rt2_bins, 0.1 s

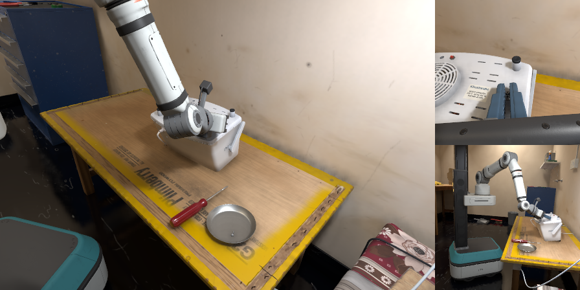R 430 -565 184, 91 -17 -38, -17 -98 4, 6. Base. Camera -262 -711 528, 83 18 -52, 23 -97 4

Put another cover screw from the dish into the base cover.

0 128 129 127 128 128 128 255 128 128 128
